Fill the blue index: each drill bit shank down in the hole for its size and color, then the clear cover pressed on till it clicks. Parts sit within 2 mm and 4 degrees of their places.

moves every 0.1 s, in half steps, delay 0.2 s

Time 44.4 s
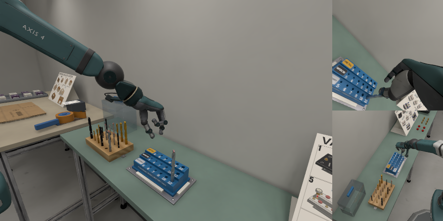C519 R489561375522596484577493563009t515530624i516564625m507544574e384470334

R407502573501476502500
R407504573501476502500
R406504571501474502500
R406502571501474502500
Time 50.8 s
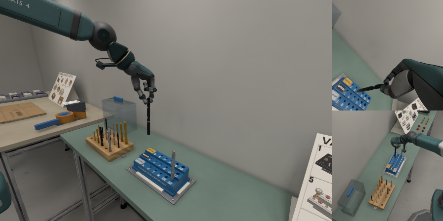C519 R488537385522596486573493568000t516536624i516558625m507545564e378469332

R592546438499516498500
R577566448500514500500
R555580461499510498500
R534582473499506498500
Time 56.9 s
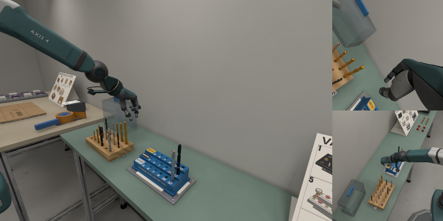C519 R464563414526596492550493586008t515530624i515563625m506543574e382471340

R468544532501492502500
R484550517501496502500
R493544506
R496532501
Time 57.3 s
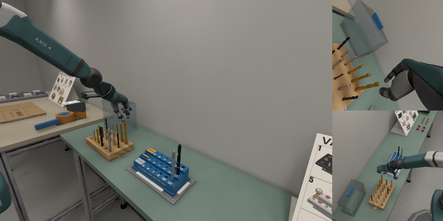C519 R454572424527596495541493591008t515530624i515563625m506543574e384472345

R498518501
hold
hold
hold
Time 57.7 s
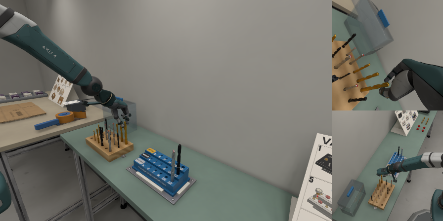C519 R453578425527596496540493591008t515530624i515563625m506543574e385473347

Rt500504500i500496500
hold
Ri500495500
Rt500503500i501495500
Rt500503500i501495500
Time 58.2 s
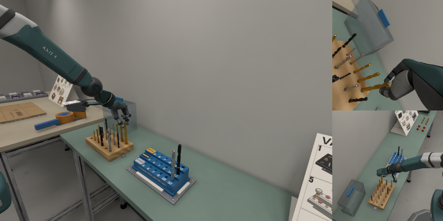C519 R453578425527596496540493591004t515533624i515561625m506543574e385473347

Rt499500500i500498499
Rt500504499i500495498m500500499
Rt501508497i501492497m500500497
Rt501509497
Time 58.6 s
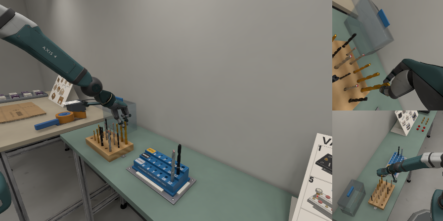C519 R453578425527596496540493591002t515534624i516558626m506543574e385473347

Rt501509497i501492497m500500497
R500498500m500500497
R500494500t501508498m500500497
R500488500m500500497
R500482500
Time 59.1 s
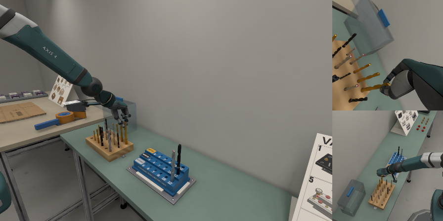C519 R453578425527596496540493591000t515535624i516557625m506544571e385473347

R500472500m500500497
R500458500
R505448496
R512446490500502500500m500500497
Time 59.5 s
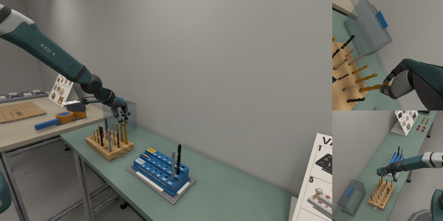C519 R453574425526596496540493591001t515535624i516557625m506544567e384472346

R529452479500508500500
R553458460500514500500
R573466443500520500500m500501498
R585474436500522500500
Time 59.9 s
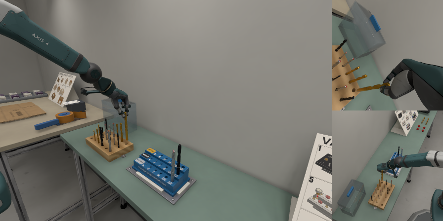C519 R456564423527596495543493590001t515535624i516557625m507544564e381471341

R589482432500524500500
R590486430498524501500
R591488428500522500500
R591490428499522498500
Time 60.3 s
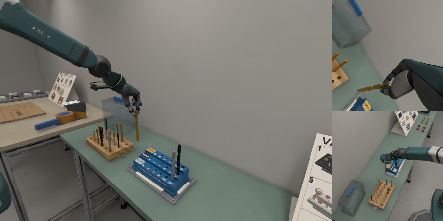C519 R472558411525596491556493583001t515535624i516557625m507545562e383471340

R591490428499520498500
R589490426499520498500
R589492426500520500500
R591494428500520500500
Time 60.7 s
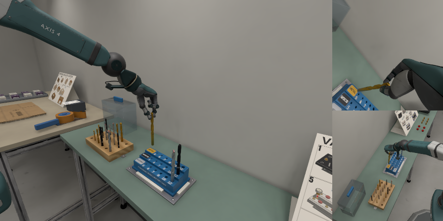C519 R490556397523596487568493573001t515535624i516557625m507545562e390473340

R588500431499518498500
R581508435499516498500
R565516446499512498500
R547526461499508498500
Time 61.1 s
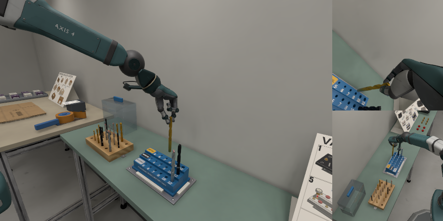C519 R508555383521597484578493563001t515535624i516557625m507545562e399476340

R526528476499504498500
R509524489
R501516496
R499508498500500500500
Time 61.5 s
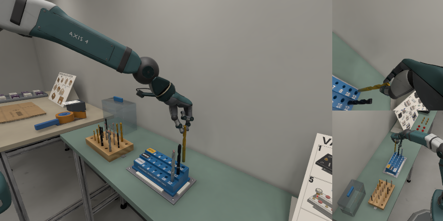C519 R519560375520596483582493557001t515535624i516557625m507545562e407480340

hold
hold
hold
R498500499
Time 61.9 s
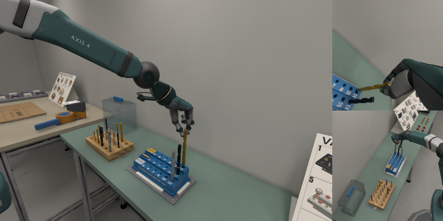C519 R519562374520596483582493557001t515535624i516557625m507545562e408480340

R494504495
R496506495t502509497i501493498
R501506498
R504508499
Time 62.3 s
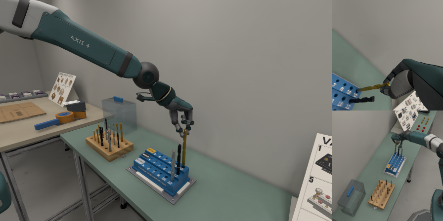C519 R518562374520596482582493557001t515535624i516557625m507545562e407480339

R504508499
R502506499500500500500
hold
hold
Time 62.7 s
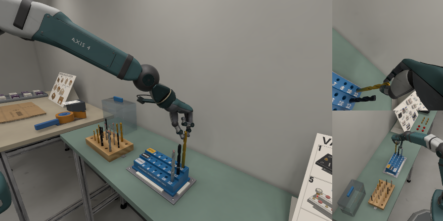C519 R519564373521596482582493557001t516536624i516558625m507545562e408480340

R500496500
R498490501
R498486501
R498486501
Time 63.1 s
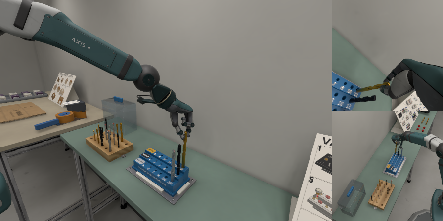C519 R519563374520596482582493557001t516536624i516558625m507545562e408480340

R500490500t500508498
hold
hold
hold
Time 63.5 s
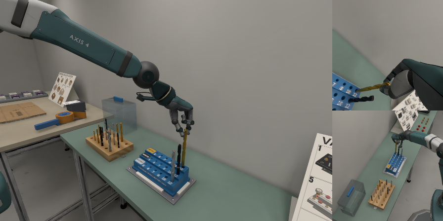C519 R518561374521596482582493557001t516536624i516558625m507545562e407480339

R501502502
R501506504
R501508504
R502508501
R502508499
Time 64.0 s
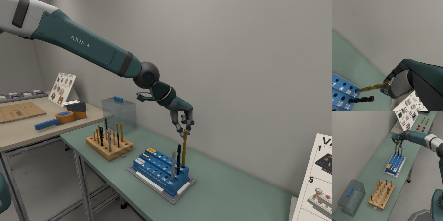C519 R519562374520596482582493557001t516536624i516558625m507545562e408480340

R504508499
R502506499
hold
hold
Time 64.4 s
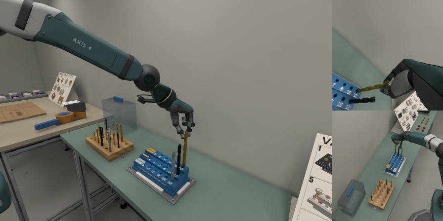C519 R519564374521596482582493557001t516536624i516558625m507545562e409480340

hold
R498506501
R496514501
R497520503
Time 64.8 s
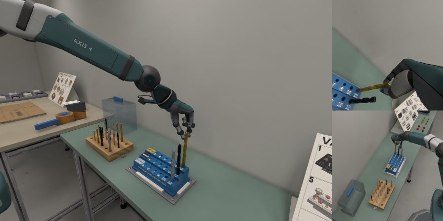C519 R519564374521596482582493557001t516536624i516558625m507545562e409481340

R499522502
R498520501
R498514501
R500506500
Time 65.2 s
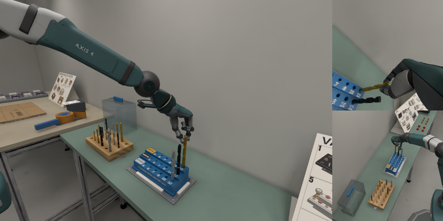C519 R519568374520596482582493557001t516536624i516558625m507545562e410481340

R500502500
hold
hold
Rt500506498i501493498
Rt500502499i500498499
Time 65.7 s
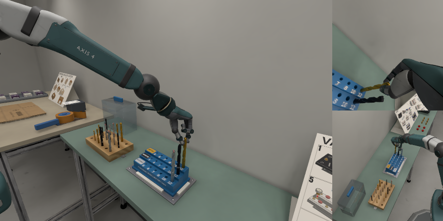C519 R519570374521596483582493557001t516536624i516558625m507545562e411482340

Rt500499500i500501500
Rt500497500i500503500
Rt500496500i499504500
R500500500t500497500
Ri500503500m500499503
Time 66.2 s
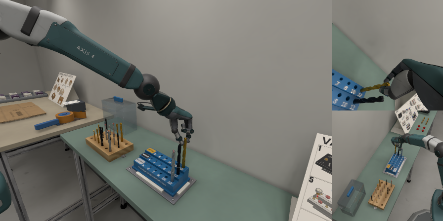C519 R519570374521596483582493557004t516533624i516560625m507545562e411482340

Rm500499504
R500498500i500501500m500499508
R500486500m500500505
R498472501t499499500m500500503
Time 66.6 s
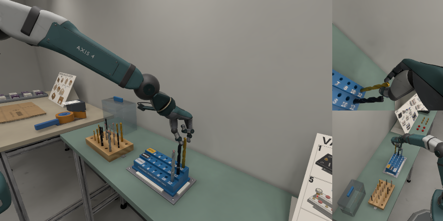C519 R519570374520596483582493557007t516531624i516563625m507544567e411482340

R496458501500500500500m500500502
R489450505500498500500
R463454517500496500500m500500502
R433466528500492500500m500500502
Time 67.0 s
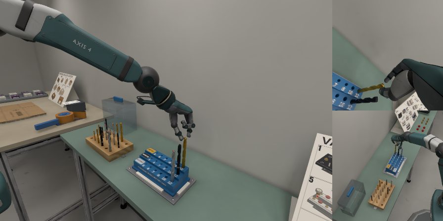C519 R518563375521596483582493557008t515530624i515563625m507543570e409480340

R409482537500488500500m500500502
R398492544500484500500m499500502
R393502548499484502500m499500502
R391506548501482502500
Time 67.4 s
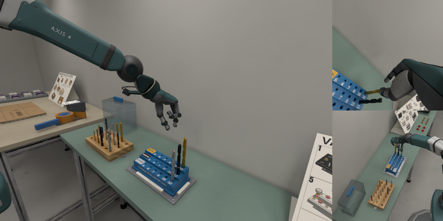C519 R504557380522596484578492563008t515530624i515563625m507543573e398475338

R391508548501482502500
R391508548501480502500
R391510548501478502500
R390512551501478502500
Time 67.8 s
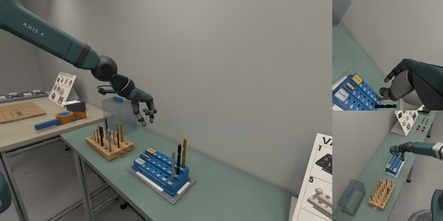C519 R482558390524596487569492572008t515530624i515563625m506543574e384471336

R390514551501476502500
R390518551501474502500
R394528550501474502500
R399542546499476502500
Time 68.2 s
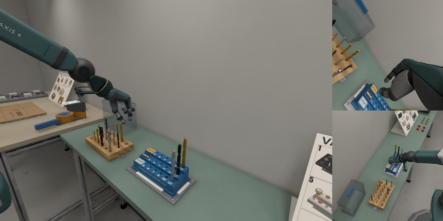C519 R460561399526596491556492582008t515530624i515563625m506543574e373469331

R418558539501480502500
R440570530501486502500
R466568518501492502500
R486556510
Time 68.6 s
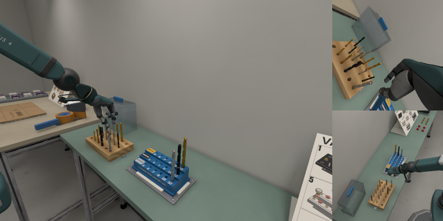C519 R442570406527596495543493590008t515530624i515563625m506543574e369469329

R495540504
R498528501
R498514501
hold
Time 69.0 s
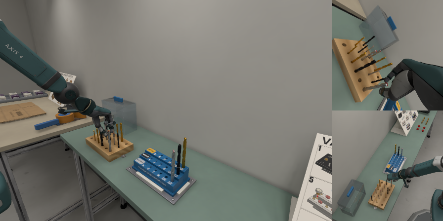C519 R439582408526596496541493591008t515530624i515563625m506543574e375469336

hold
hold
Rt500504500i500495500
hold
Ri500494500
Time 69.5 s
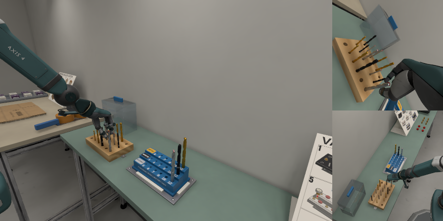C519 R439582408526596496541493591008t515530624i515563626m506543574e376469336

Rt500503500i501494500
Rt500503500i501494500
Rt500501501
Rt500503499i500496498m500500499
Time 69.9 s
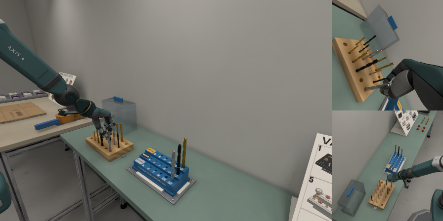C519 R439582408526596496541493591001t515534624i516556626m506543574e376469336

Rt501507498i501493497m501500497
Rt501508497i501493497
Rt501509497i501492497m500500497
R500498500m500500497
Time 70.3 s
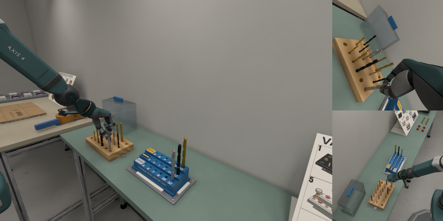C519 R439582408526596496541493591000t515535624i516555625m507543572e376469336

R500494500m500500497
R500488500t501508498m500500497
R500482500
R500472500m500500497
R500458500
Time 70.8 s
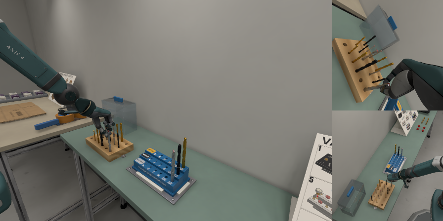C519 R439581408526596496541493591000t515535624i516555625m506544568e375469336

R505448496
R516446489500504500500i501492498m500500497
R537454477500512500500
R565464460500520500500
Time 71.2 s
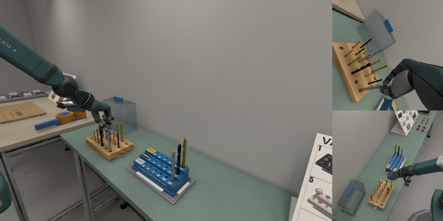C519 R439572408527596496541493591000t515535624i516555625m506544566e369469329

R586474446500524500500m500501499
R597482438498526501500
R599490434498528501500
R601494431499528498500
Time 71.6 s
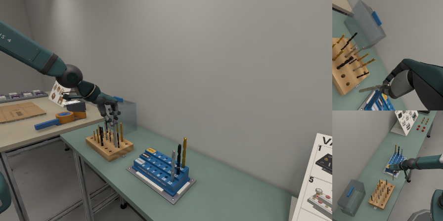C519 R451565401526596493552493585000t515535624i516555626m507544563e369469329

R601498431499526498500
R601498431499524498500
R603500430499524498500
R603502430499522498500
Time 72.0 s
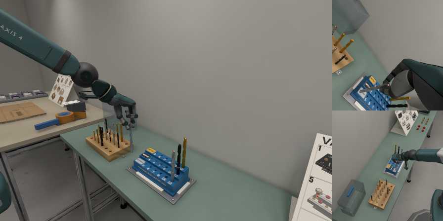C519 R470563388523597488567493574000t515535624i516555626m507545563e376469332

R597506432499520498500
R590512436499518498500
R574522447499514498500
R555532461499510498500
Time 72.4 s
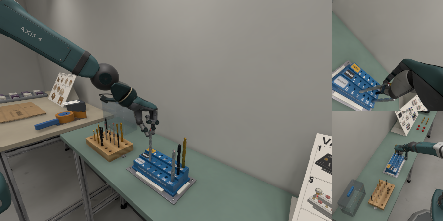C519 R493564374521596484579493561000t515535624i516555626m507545563e390472335

R533532476499506498500
R513526488
R503516495
hold
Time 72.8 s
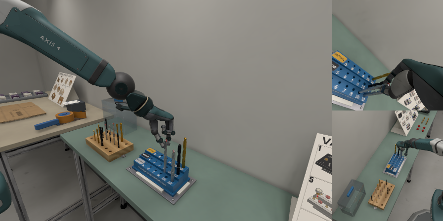C519 R503570367520596482583493556000t515535624i516555626m507545563e398475336

R501502498
hold
hold
R500502500
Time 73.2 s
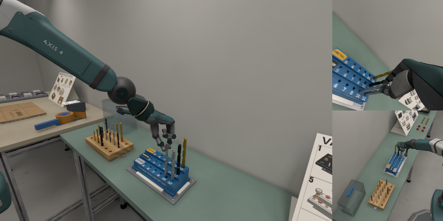C519 R503571367520596482583493556000t515535624i516555626m507545563e398475336

R502504499
R504506499
R504506501
R504508501
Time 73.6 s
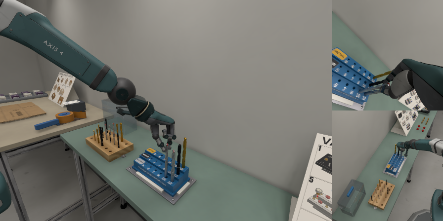C519 R503572367520596482583493556000t515535624i516555626m507545563e399475336

R504510499
hold
hold
hold
